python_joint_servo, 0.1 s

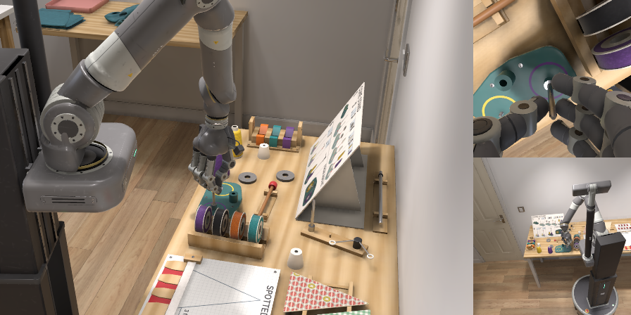R joints -4 40 41 130 -60 38 -146, 347 252 111, -5 -4 -100, -75 -66 6, 7, tips 0 -16 176, 30 8 178, 0 14 178, -30 10 178. Torso joints 901. Base. Camera 417 -1145 1010, 0 86 -51, 100 1 1
arm.servo_j([-0.076, 0.690, 0.710, 2.267, -1.054, 0.658, -2.547])
arm.gripper.move(0.007)
arm.move_thumb(0.000, -0.016, 0.176)
arm.move_index(0.030, 0.008, 0.178)
arm.move_middle(0.000, 0.014, 0.178)
arm.move_ring(-0.030, 0.010, 0.178)
torso.move(0.901)
base.move(0.000, 0.000, 0.000)

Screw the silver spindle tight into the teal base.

arm.servo_j([-0.077, 0.689, 0.708, 2.267, -1.053, 0.657, -2.544])
arm.gripper.move(0.000)
arm.move_thumb(0.000, -0.008, 0.173)
arm.move_index(0.030, 0.007, 0.177)
arm.move_middle(0.000, 0.010, 0.177)
arm.move_ring(-0.030, 0.008, 0.176)
